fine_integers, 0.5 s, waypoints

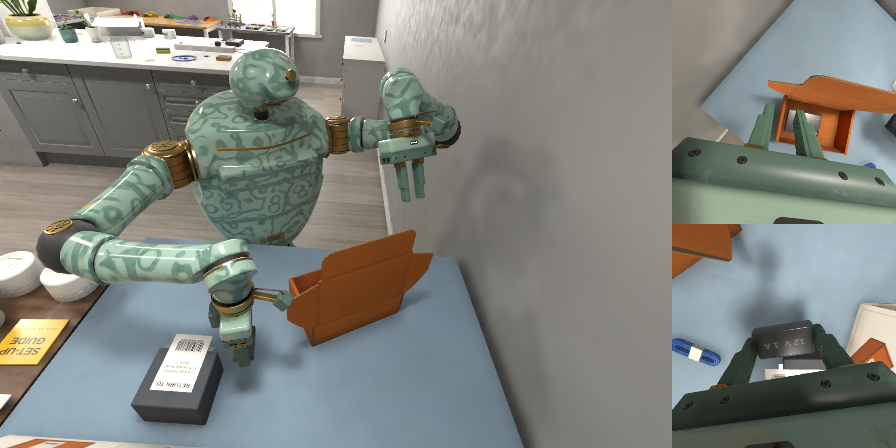R 555 -208 116, 1 0 -100, 96 -29 1, 70. L 513 196 323, 48 -2 -88, -6 -100 -1, 26. Base. Camera 922 -243 690, -66 41 -63, 49 87 5
55480,-20776,11599,25167,18638,122,6996,51344,19605,32263,30356,-926,7813,2607,0,0,0

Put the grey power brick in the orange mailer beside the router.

47354,-11376,11563,23940,20358,-73,5999,51351,19684,32256,30357,-919,7823,2607,-2,-1,0
